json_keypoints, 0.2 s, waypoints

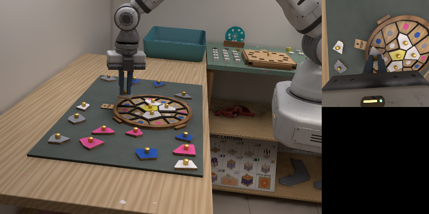R 624 161 76, 1 -1 -100, -86 -51 0, 11. Camera 269 1085 447, 23 -89 -39, -96 -28 7
{"arm": {"points": [623.8, 161.6, 196.4, 637.8, 168.9, 76.5, 610.9, 153.0, 76.4]}}

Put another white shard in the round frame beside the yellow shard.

{"arm": {"points": [581.3, 174.9, 185.2, 591.6, 177.8, 65.2, 571.8, 172.5, 65.2]}}
